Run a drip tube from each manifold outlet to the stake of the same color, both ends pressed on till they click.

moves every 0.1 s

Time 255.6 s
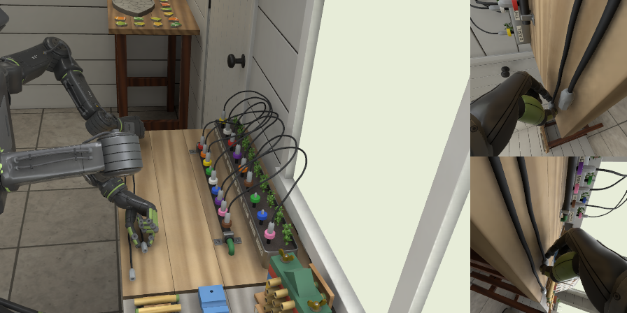C532 R458733509520562424597500526003t515534625i516560626m506544575r490540566l478539560e451653485 L431732639481562576403500476003t515466625i516439626m506457574r490460566l479461560e368665645

Rt501509497i501492497m500500498r500500499l501500499 Lt500498499i500504499
Rt501515494i502485494m500500497r500500497l501500497 Lt501491497i502510496m500500498r500500498l500500499
Rt502519493i503482493 Lt502486495i503515494m500500497r500500497l501500497
Rm500500497r500500497l501500497 Lt501490497i501509497m500500497
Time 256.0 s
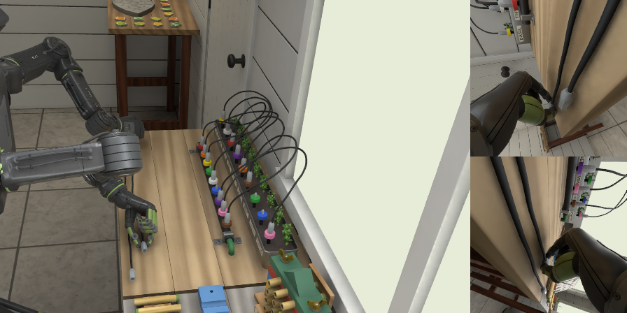C532 R458733509521562424597500526001t515536624i516559625m506544572r490540563l479539557e451653485 L431732639481562576403500476001t515465624i516441626m506456572r490460564l479461558e368665645

Rt502517494m500500497r500500497l501500498 Li501510497m500500497r500500497l501499497
Rm500500497r500500497l500500498 Li501509497m500500497r500500497l501500498
R499494500501500499500m500500497r500500497l500500498 L500494498t501492497i501508497m500500497l500500498
R499481501504502499500 L500482497498498497500m500500497r500500497l500500498
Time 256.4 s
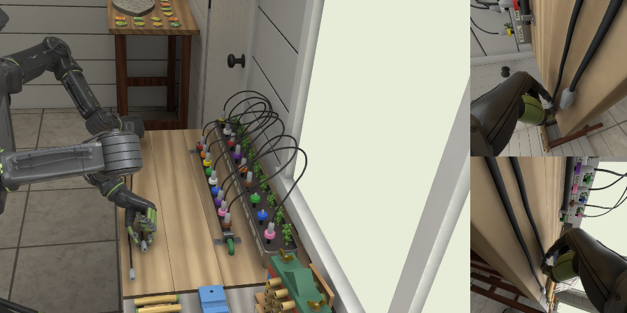C532 R458731509521562425597499526001t515535624i516559625m506544568r490540560l479539554e451653484 L431731639481562576403500476002t515465624i516441625m506456569r491460561l479461555e368665645

R502468502509505497500m500500497r500501497l500501498 L504469493494495493500m500500497l500500498
R510459503517510495500 L511460486489492488500
R518457503523513493500m500500497l500501498 L518459479486489484500m500500497r499499498l500499498
R524462502526514492500m500500497r499501498l500501498 L523464476484487483500
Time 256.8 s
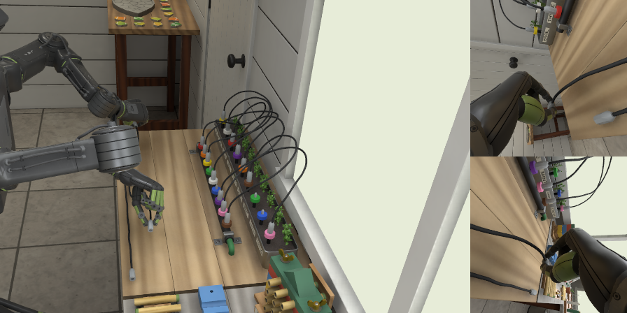C532 R464715512516579441599486508001t515535624i516559625m507544565r490541558l479541552e452643474 L436716632485578561408513462002t515465624i516441625m507456565r490459558l479460553e367661646

R526468501526514491500e499480470 L525470475483487482500
R526470501526515491500e497481473 L525472476483487482500t501492498m500499498r500499498l500499499e518491496
R524470501526515492500m500501499r500502499e498488472 L524472476483487482500
R524470500525514492500e499493472 L524471475483487481500
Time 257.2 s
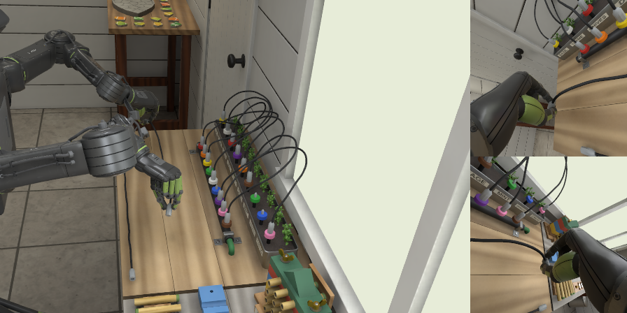C532 R474704513517593467596476482001t515535624i516559625m507545563r490542556l478541551e451636461 L446706622496592539421521443002t515465624i516441625m507455563r490459557l478459551e374658644

R525471500525514491500e499497474 L524473474483487481500r500498499
R524472500526514491500e498499477 L525473475483487482500
R524473500526514491500e498500479 L524474475483487482500
R524472501526514491500e498501482 L523474474483487481500
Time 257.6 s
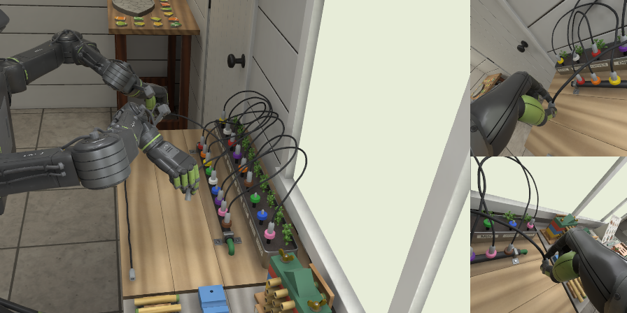C532 R487691515528596504583477450002t515535624i516559625m507545563r490543556l478541551e449635451 L459693608519597512443521421002t515465624i516441625m507455563r490457556l478459551e382656640

R527475500525514492500 L523474474483487481500
R534483498525514492500 L524475473483487482500t501491497
R543494496523513492500 L526478470484487482500t501492498
R549508494518510494500e504518494 L528484464485488483500t501490497i502510497
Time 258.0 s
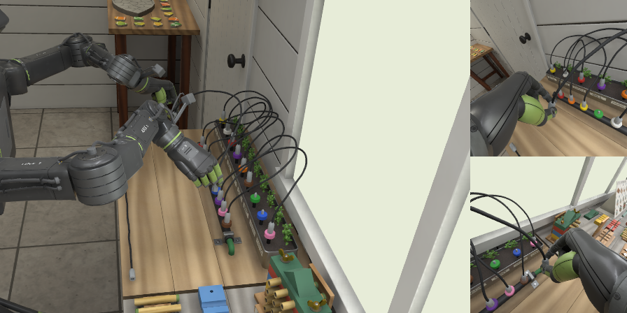C532 R501685516540587527571489430002t515535624i516559625m507545563r490543556l478541551e449639444 L469684597541591495461512409002t515465624i516441625m507455563r490457556l478459551e392656635

R553517493513508495500e505519501 L529490459486490485500t501489496i502512496
R553521495511506495500e506522507 L529496456488491487500t501487496i502514496
R548523503509505496500e507523517 L527505460491493489500t501485495i502515495
R537522517506503497500e507521529 L525517473494495492500t502483494i503517493
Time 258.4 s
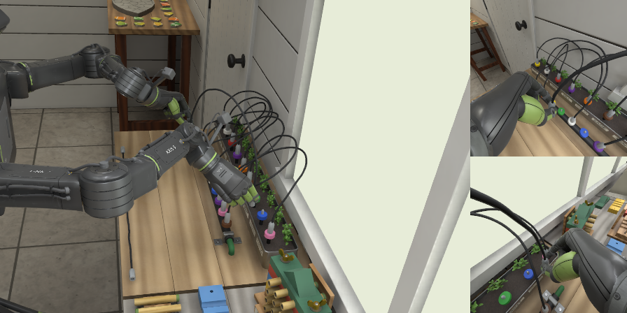C532 R527695515549578538562499421002t515535624i516559625m507545563r490543556l478541551e452648447 L483684577559579485477500403002t515464624i516441626m507455563r490457556l478459551e407659623

R525519526503501498500e506517536 L521524487496497495500t502484495i503516494
R513515525 L514523497t502483494i503517493
R505509518 L507515502t502484494i503516494
R501503509 Lt501490497i501510497m500500499
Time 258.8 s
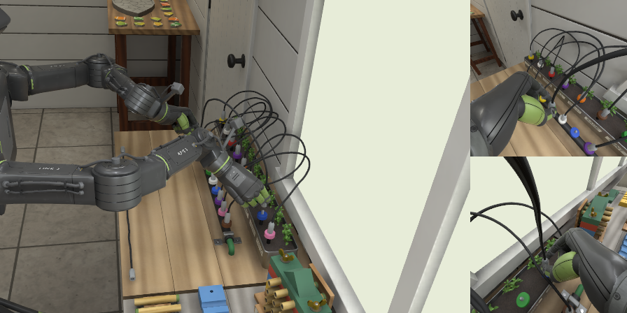C532 R533700525550577539561500421002t515535624i516559625m507545563r490543556l478541551e454653459 L489692575562577485478498402001t515464624i516441625m507455563r490457556l478459551e410665619

L499501499t501493498i501507498
hold
L499499499
Lm500500501
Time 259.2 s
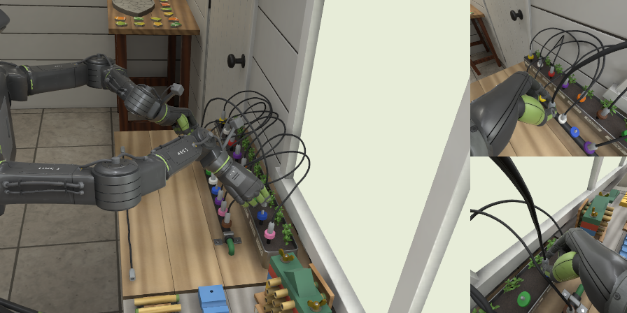C532 R533700525550577539562500421002t515535624i516559625m507545563r490543556l478541551e454653460 L489692575562577485478498402002t515465624i516441626m507455562r490457556l478459551e410665619

hold
L499498501
R498499500
hold
R499499500
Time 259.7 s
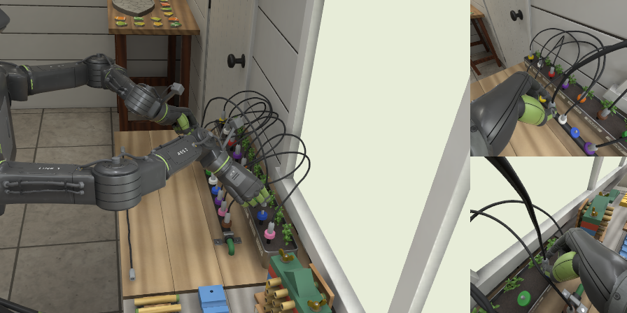C532 R533701525550577539562500421002t515535624i516559625m507545563r490543556l478541551e454654460 L489692575562577484478498402002t515465624i516441626m507455563r490457556l478459551e410665619

hold
hold
R499502499
R498506499
R499508499501501500500
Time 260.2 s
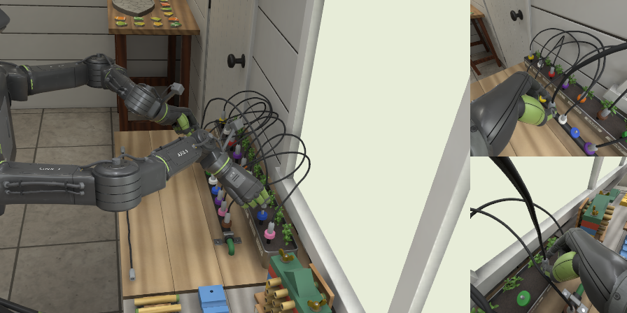C532 R533702525550577539562500421002t515535624i516559625m507545563r490543556l478541551e454654460 L489692575562577485478498402002t515465624i516441626m507455563r490457556l478459551e410665619

R499506499
R499504499
R499504499
R499504500
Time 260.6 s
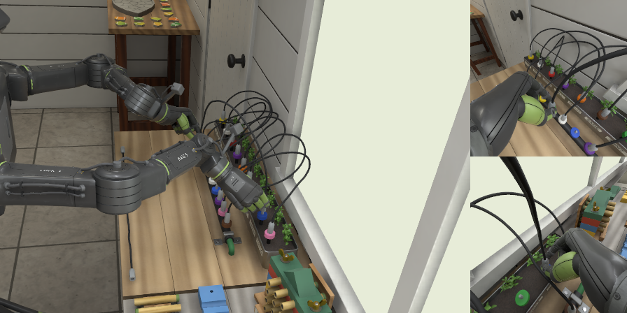C532 R533705525550577539561501421002t515535624i516559625m507545563r490543556l478541551e454656460 L489692575562577485478498402002t515465624i516441626m507455563r490457556l478459551e410665619

R499503500
R499502499
hold
hold
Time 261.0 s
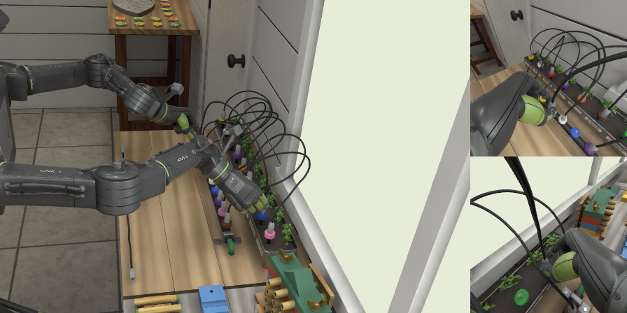C532 R533706525551577539561500421002t515535624i516559625m507545563r490543556l478541551e454657460 L489692575562577485478498402002t515465624i516441626m507455563r490457556l478459551e410665619

R500500500496500505500
R501500501492500510500t503526489i505474488
R501499502491500511500t504533484i507468483
R500500501491500511500i507468482
